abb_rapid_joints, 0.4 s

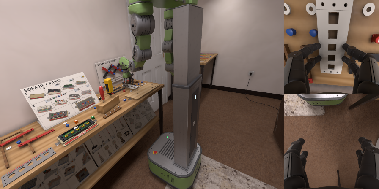R joints 101 -17 11 72 160 77 57, 67 -424 638, -1 0 -100, 100 -1 -1, 126, tips 18 -74 147, 18 74 147, -18 74 147, -18 -74 147. L joints -26 17 25 53 146 113 79, 567 -43 848, 0 -7 -100, 1 100 -7, 51, tips 18 33 146, 18 -34 146, -18 -34 147, -18 35 146. Torso joints 792. Base. Camera -381 857 1330, 59 -69 -43, -78 -62 -9
T_ROB_R: MoveAbsJ [101.1,-17.3,10.9,71.7,160.1,77.4,56.6], vmax, fine, tool0;
T_ROB_R: g_MoveTo 126.1;
T_ROB_R: Set_thumb [18.4,-73.9,146.7];
T_ROB_R: Set_index [18.4,73.7,146.7];
T_ROB_R: Set_middle [-18.4,73.7,146.7];
T_ROB_R: Set_ring [-18.4,-73.7,146.7];
T_ROB_L: MoveAbsJ [-26.5,17.3,25.4,53.2,145.8,112.5,79.4], vmax, fine, tool0;
T_ROB_L: g_MoveTo 50.8;
T_ROB_L: Set_thumb [18.5,32.9,146.0];
T_ROB_L: Set_index [18.4,-33.9,146.4];
T_ROB_L: Set_middle [-18.4,-34.3,146.6];
T_ROB_L: Set_ring [-18.4,35.3,146.3];
Set_torso [791.8];
Set_base [0.0,0.0,0.0];

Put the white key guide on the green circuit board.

T_ROB_R: MoveAbsJ [101.2,-17.2,10.9,71.7,160.2,77.5,56.4], vmax, fine, tool0;
T_ROB_R: Set_index [18.4,73.6,146.7];
T_ROB_R: Set_middle [-18.4,73.6,146.7];
T_ROB_R: Set_ring [-18.4,-73.6,146.7];
T_ROB_L: MoveAbsJ [-26.4,16.9,26.5,53.7,144.9,114.1,78.5], vmax, fine, tool0;
T_ROB_L: g_MoveTo 36.1;
T_ROB_L: Set_thumb [18.5,16.9,141.9];
T_ROB_L: Set_index [18.4,-7.9,139.4];
T_ROB_L: Set_middle [-18.4,-7.3,138.6];
T_ROB_L: Set_ring [-18.4,8.3,139.3];
Set_base [0.0,-0.1,0.0];
